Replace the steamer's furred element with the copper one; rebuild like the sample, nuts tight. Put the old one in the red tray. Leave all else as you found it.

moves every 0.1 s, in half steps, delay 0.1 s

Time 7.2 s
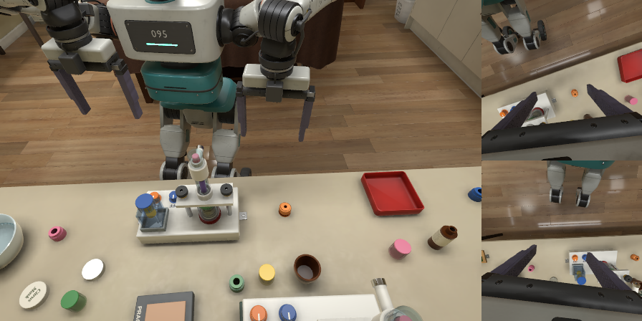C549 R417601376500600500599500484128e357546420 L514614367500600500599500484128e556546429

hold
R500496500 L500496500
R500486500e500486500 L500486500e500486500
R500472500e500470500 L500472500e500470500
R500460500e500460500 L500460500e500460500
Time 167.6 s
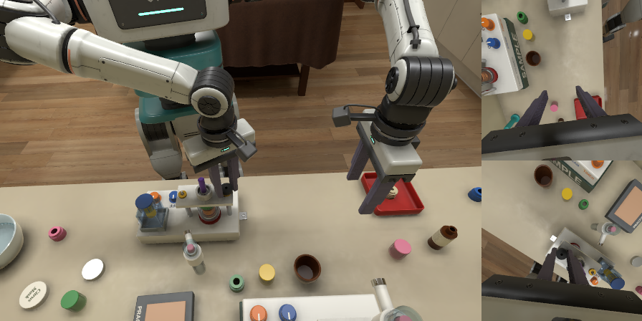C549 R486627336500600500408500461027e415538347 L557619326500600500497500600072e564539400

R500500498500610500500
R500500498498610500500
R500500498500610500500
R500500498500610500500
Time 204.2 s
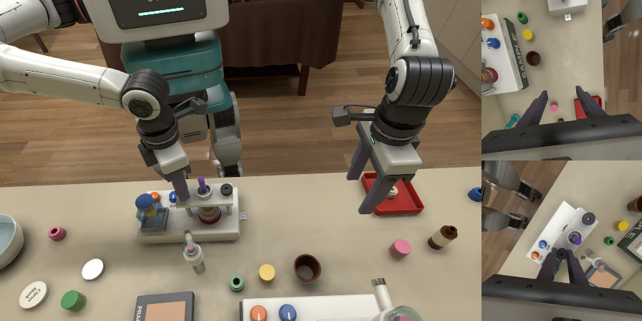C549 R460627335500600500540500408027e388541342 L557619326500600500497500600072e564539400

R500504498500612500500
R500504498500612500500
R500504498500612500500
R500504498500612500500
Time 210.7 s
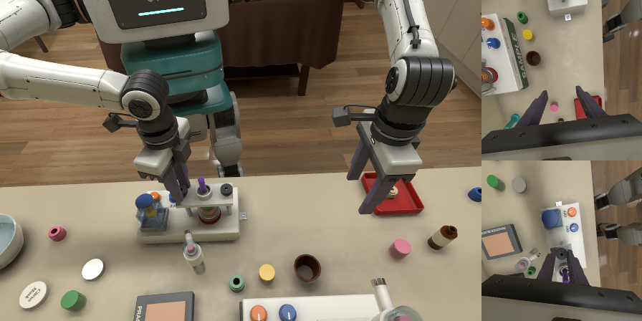C549 R460627335500600500531500595027e387545341 L557619326500600500497500600072e564539400

R500500498498586500500
R500502498500602500500
R500502498500610500500e502490500
R500502498500610500500
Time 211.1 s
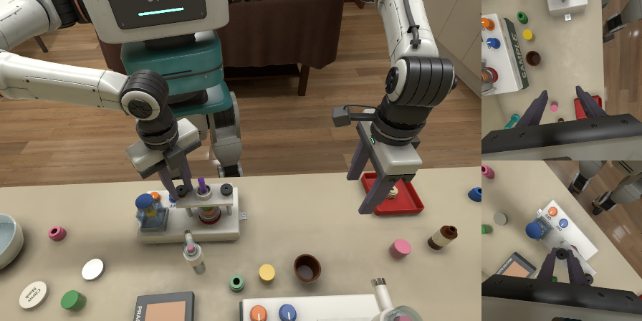C549 R460627335500600500583500556027e387545341 L557619326500600500497500600072e564539400

R500502498500610500500
R500500498500610500500
R500500498500610500500
R500502498500612500500e502486502
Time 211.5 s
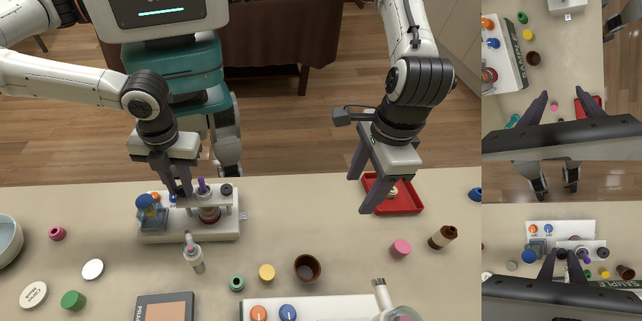C549 R460627335500600500597500476027e387544341 L557619326500600500497500600072e564539400

R500502498500612500500
R500502498500610500500
R500502498500610500500
R500502498500610500500
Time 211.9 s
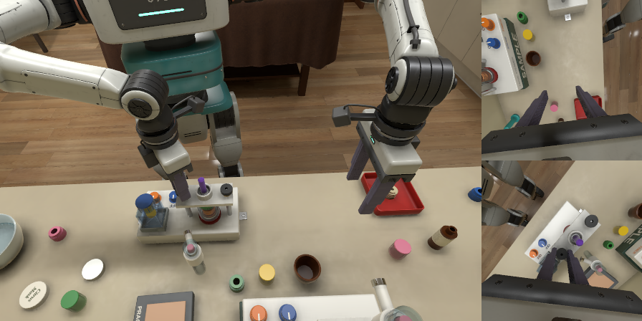C549 R460627335500600500547500412027e388541342 L557619326500600500497500600072e564539400

R500500498500610500500
R500502498500610500500
R500502498500610500500e504486502
R500502498500610500500
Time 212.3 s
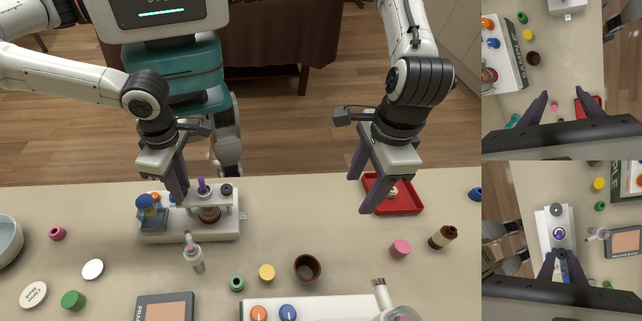C549 R460627335500600500466500406027e388540342 L557619326500600500497500600072e564539400

R500502498500610500500
R500502498500610500500
R500502498500610500500
R500502498500610500500e504484502
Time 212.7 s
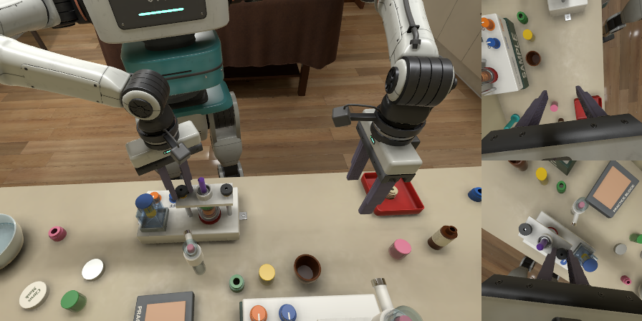C549 R460627335500600500408500461027e389538342 L557619326500600500497500600072e564539400

R500502498500610500500
R500502498500610500500
R500502498500610500500
R500502498500610500500
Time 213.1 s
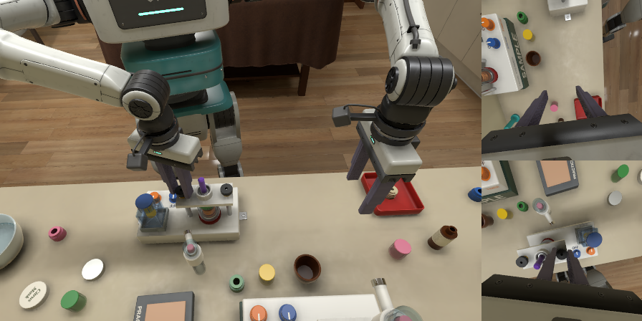C549 R460627335500600500409500542027e390535343 L557619326500600500497500600072e564539400

R500502498498612500500
R500502498498612500500e508478506
R500502498500584500500
R500500498500540500500
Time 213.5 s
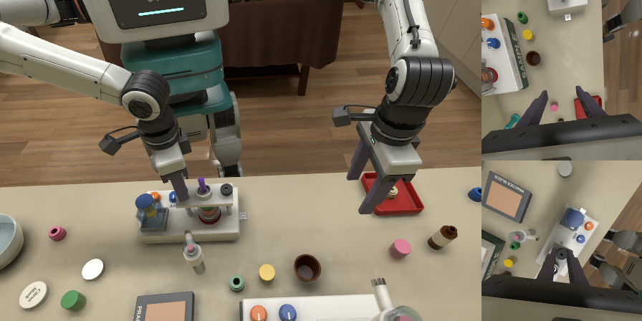C549 R460627335500600500469500595027e392531344 L557619326500600500497500600072e564539400

hold
hold
R500500498498500500511
hold
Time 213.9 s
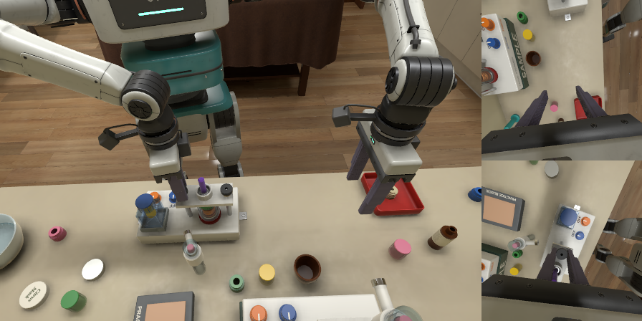C549 R460627335500600500479500598027e392530344 L557619326500600500497500600072e564539400

R500500498500498500500
hold
R500502502500492500500
R500500502500462500500
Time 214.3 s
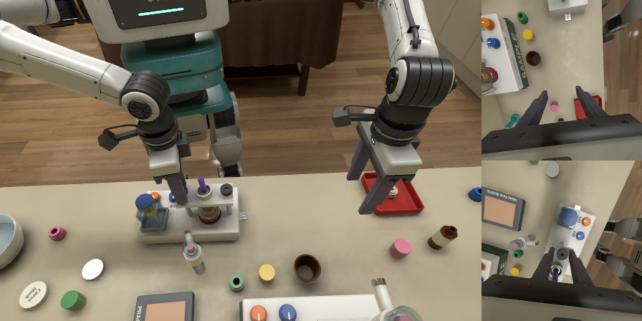C549 R460627335500600500478500598038e392530344 L557619326500600500497500600072e564539400

R500500500500430500500
R500500500500406500500
R500500500500394500500
R500500500500392500500
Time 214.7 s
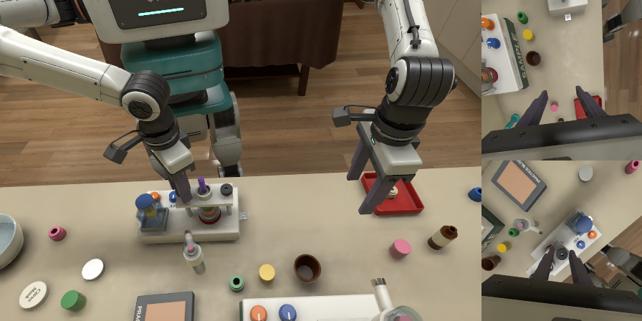C549 R460627335500600500429500570038e391533343 L557619326500600500497500600072e564539400

R500500500500390498500e494508498
R500500500500390498500
R500500500500390500500
R500502500500390500500
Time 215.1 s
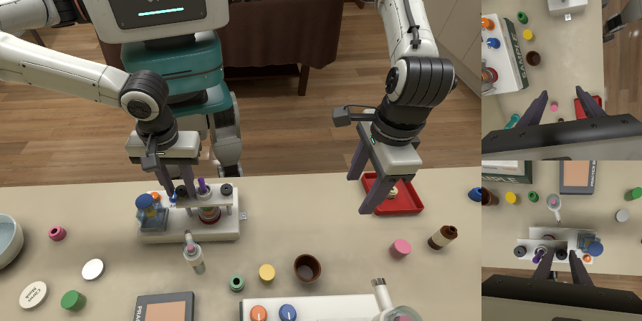C549 R460627335500600500400500495038e389535343 L557619326500600500497500600072e564539400

R500500500500390500500
R498500500498390500500
R500500500500390500500
R500500500500390500500
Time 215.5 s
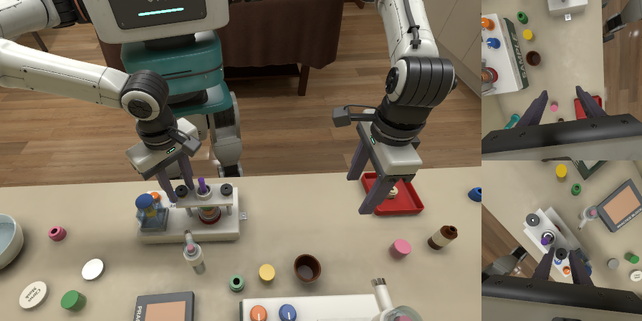C549 R460627335500600500437500423038e388539342 L557619326500600500497500600072e564539400

R502500500500390500500e496502500
R500500500500390500500
R500500500500390500500
R500500500500390500500
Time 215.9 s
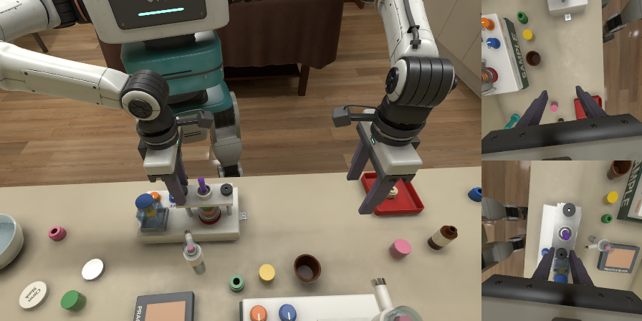C549 R460627335500600500515500401038e388540342 L557619326500600500497500600072e564539400

R500500500500390500500
R500500500500390500500
R500500500500390500500
R500500500500390500500e502502498
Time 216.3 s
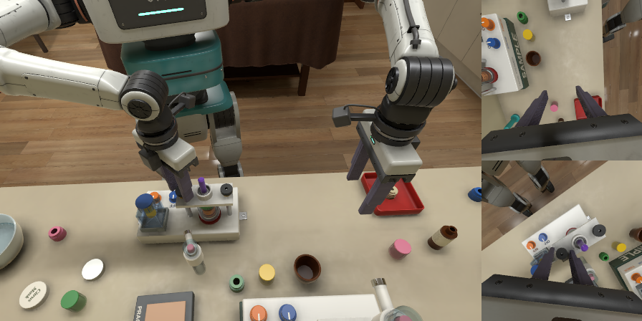C549 R460627335500600500583500445038e387543342 L557619326500600500497500600072e564539400

R500502500500390502500
R500500500500390502500
R500500500500390500500
R500500500500390500500
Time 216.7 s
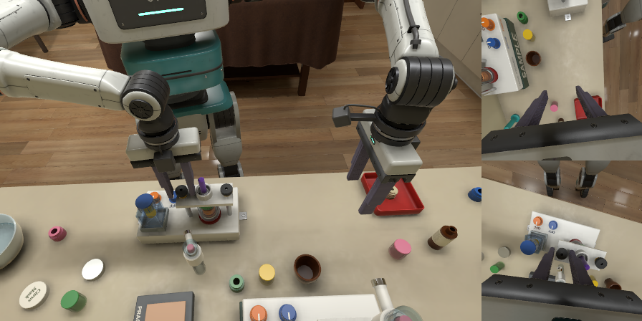C549 R460627335500600500597500524038e387544341 L557619326500600500497500600072e564539400

R500500500500390500500
R500500500500390500500e500500500
R500500500500398500500
R500500500500436500500
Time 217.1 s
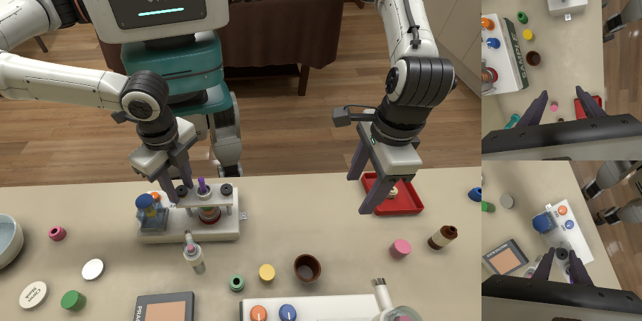C549 R460627335500600500548500588038e387545341 L557619326500600500497500600072e564539400

hold
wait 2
R500500500500500500483
hold
hold
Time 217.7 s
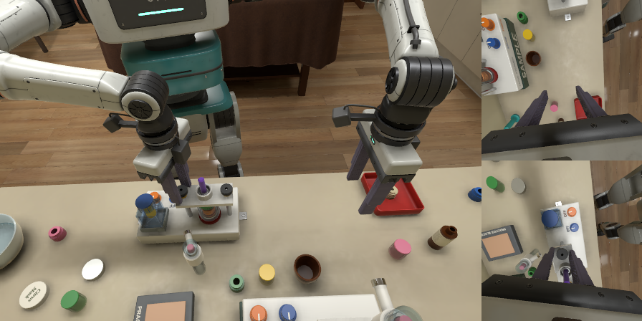C549 R460627335500600500531500595038e387546341 L557619326500600500497500600072e564539400

hold
hold
hold
R500500498500520500500
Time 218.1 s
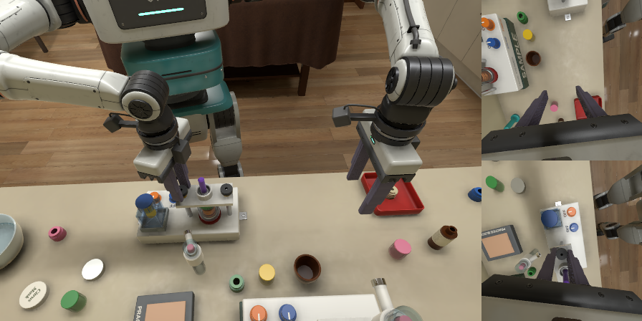C549 R460627335500600500530500595027e387546341 L557619326500600500497500600072e564539400

R500500498500554500490
R500500498498584500500
R500500498500600500500
R500500498500608500500e504490500
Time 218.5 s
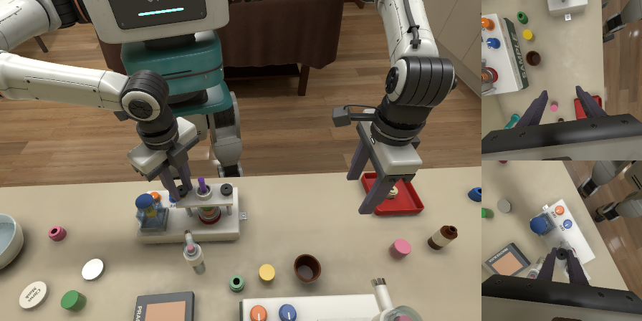C549 R460627335500600500570500572027e387546341 L557619326500600500497500600072e564539400

R500500498500610502500
R500500498500610500500
R500500498500610500500
R500500498500610500500
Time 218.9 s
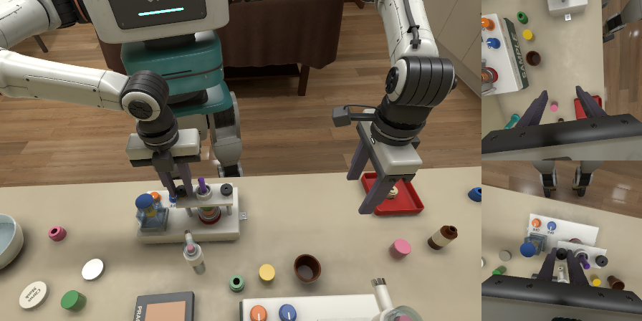C549 R460627335500600501600500498027e387544341 L557619326500600500497500600072e564539400

R500500498500612500500e502486502
R500500498500612500500
R500500498500610500500
R500500498500610500500
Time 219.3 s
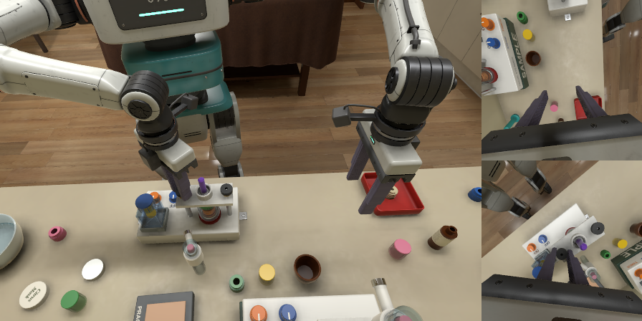C549 R460627335500600500565500424027e387542342 L557619326500600500497500600072e564539400

R500500498500610500500
R500500498500610500500
R500500498500610500500
R500500498500612500500e506486500
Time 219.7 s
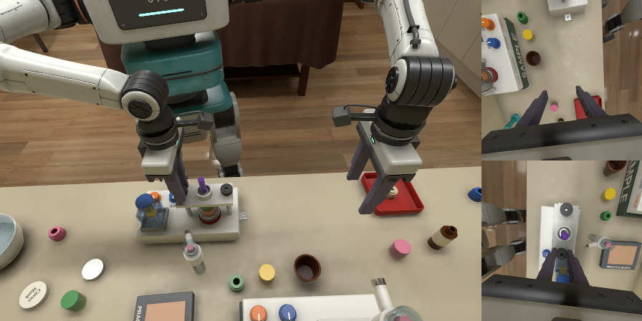C549 R460628335500600500488500401027e388541342 L557619326500600500497500600072e564539400

R500500498500612500500
R500500498500610500500
R500500498500610500500
R500500498500610500500e506484502
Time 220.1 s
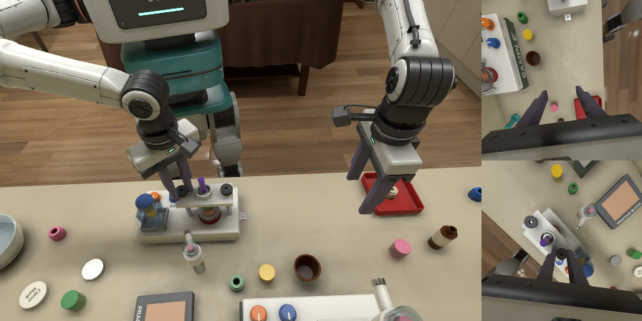C549 R460628335500600500418500443027e389539342 L557619326500600500497500600072e564539400

R500500498500610500500
R500500498500610500500
R500500498500610500500
R500500498500610500500
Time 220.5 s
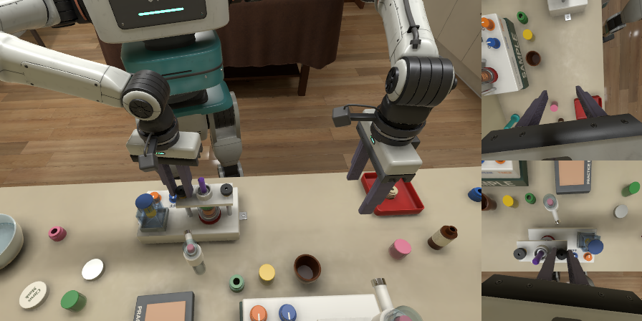C549 R460628335500600500402500522027e390536343 L557619326500600500497500600072e564539400

R500500498500610500500e506482504
R500500498500610500500
R500500498500612500500
R500500498500586500500
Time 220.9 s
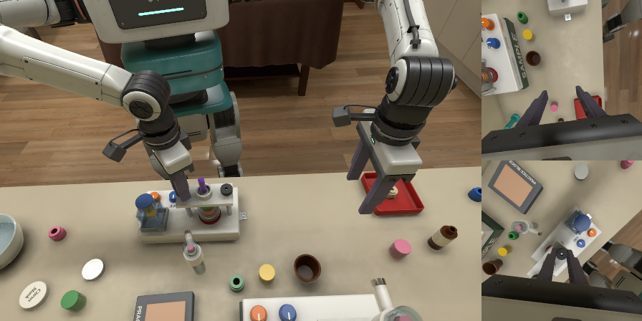C549 R460628335500600500451500587027e391533344 L557619326500600500497500600072e564539400

R500500498500540500500
R500500498500510500500
hold
hold
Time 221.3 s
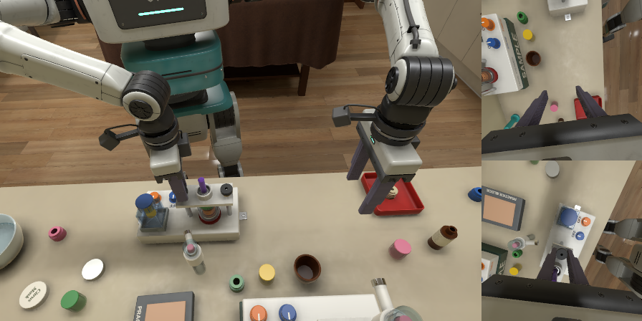C549 R460628335500600500478500598027e392531344 L557619326500600500497500600072e564539400

R500500498500500500511
hold
hold
hold
R500500500500498500500
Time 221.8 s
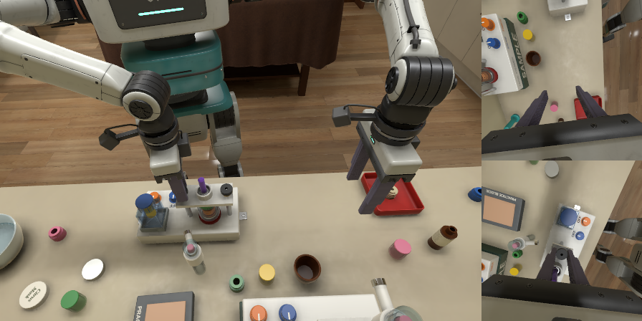C549 R460628335500600500479500598037e392531344 L557619326500600500497500600072e564539400

hold
R500500502500480500500
R500500500500446500500
R500500500500418500500
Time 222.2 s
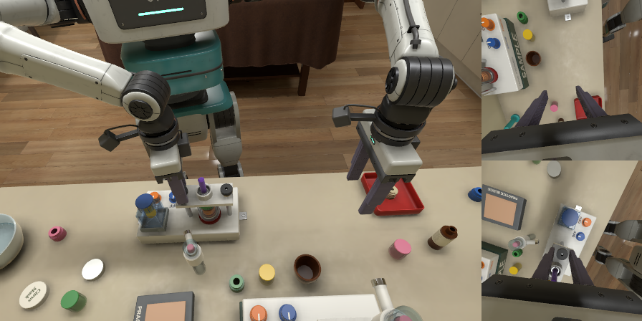C549 R460628335500600500472500596038e392531344 L557619326500600500497500600072e564539400

R500500500500400500500
R500500502500392500500
R500500500500390500500e494510498
R500500500500390500500
